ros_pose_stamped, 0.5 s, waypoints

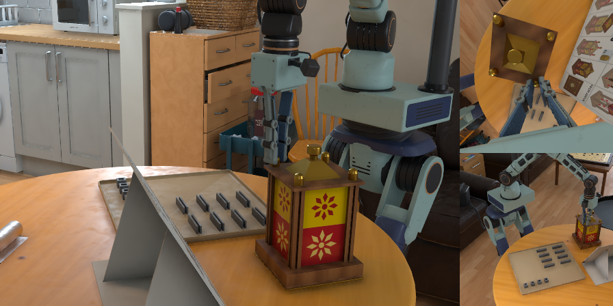R 563 200 218, 0 0 -100, 99 15 0, 16. Base. Camera 1332 952 535, -63 -72 -29, -76 65 2
pose: {position: {x: 0.5633, y: 0.1999, z: 0.2184}, orientation: {x: 0.654, y: 0.757, z: -0.001, w: 0.001}}
gripper: {position: 0.0157}
base: {forward: 0.0000, left: 0.0000, turn_left: 0.000}

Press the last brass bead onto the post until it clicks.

pose: {position: {x: 0.5632, y: 0.1999, z: 0.2210}, orientation: {x: 0.654, y: 0.757, z: -0.001, w: 0.001}}
gripper: {position: 0.0307}
base: {forward: -0.0001, left: -0.0001, turn_left: 0.000}
